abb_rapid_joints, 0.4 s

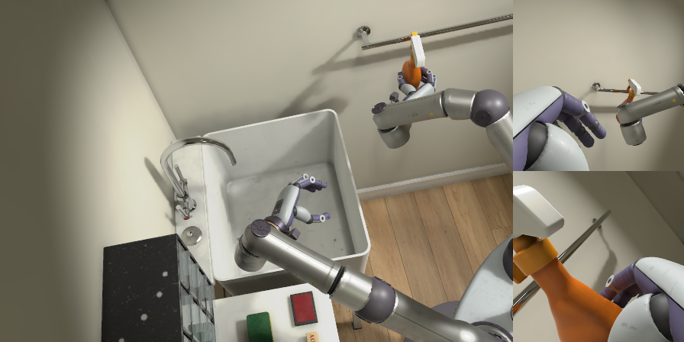R joints -6 41 85 79 -97 26, 572 -437 492, 69 -70 -18, -71 -70 3, 44, tips 17 18 137, 25 79 138, 6 80 138, -14 79 134. L joints 1 38 36 52 99 -27, 520 144 634, -45 -64 -62, -64 72 -27, 60, tips 17 -13 136, 26 -90 138, 5 -89 138, -15 -90 134. Camera 104 646 1864, 42 -33 -84, -79 -58 -16
T_ROB_R: MoveAbsJ [-6.1,41.1,84.8,79.0,-96.6,25.6], vmax, fine, tool0;
T_ROB_R: g_MoveTo 44.4;
T_ROB_R: Set_thumb [16.7,18.4,136.8];
T_ROB_R: Set_index [25.0,79.0,138.0];
T_ROB_R: Set_middle [5.5,79.7,137.7];
T_ROB_R: Set_ring [-14.3,79.4,134.0];
T_ROB_L: MoveAbsJ [1.3,38.5,35.9,51.6,99.4,-27.0], vmax, fine, tool0;
T_ROB_L: g_MoveTo 60.3;
T_ROB_L: Set_thumb [16.5,-12.8,136.5];
T_ROB_L: Set_index [26.0,-89.7,138.2];
T_ROB_L: Set_middle [5.5,-89.4,137.8];
T_ROB_L: Set_ring [-15.3,-89.7,134.1];

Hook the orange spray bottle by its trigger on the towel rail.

T_ROB_R: MoveAbsJ [-4.1,41.9,80.2,77.3,-93.7,22.1], vmax, fine, tool0;
T_ROB_R: g_MoveTo 29.9;
T_ROB_R: Set_thumb [19.5,43.5,131.7];
T_ROB_R: Set_index [24.0,65.4,135.0];
T_ROB_R: Set_middle [5.5,72.6,135.9];
T_ROB_R: Set_ring [-14.4,75.0,133.1];
T_ROB_L: Set_thumb [17.0,-13.2,136.8];
T_ROB_L: Set_index [26.0,-89.6,138.3];
T_ROB_L: Set_middle [5.5,-90.2,137.3];
T_ROB_L: Set_ring [-15.3,-89.9,134.2];
